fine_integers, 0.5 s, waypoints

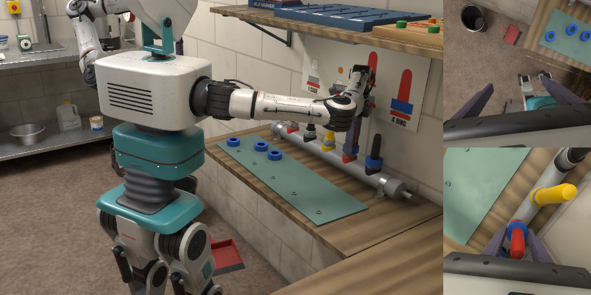R 480 -493 105, 0 0 -100, 100 -2 0, 53. L 328 196 325, 0 0 -100, 0 -100 0, 128. Base. Camera -879 -827 718, 76 49 -42, 54 -84 -1
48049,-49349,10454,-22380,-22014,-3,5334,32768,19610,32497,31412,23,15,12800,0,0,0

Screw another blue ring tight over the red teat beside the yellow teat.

48079,-49281,10432,-30192,-8612,-14,4734,32794,19620,32482,31410,23,9,12800,7,1,1
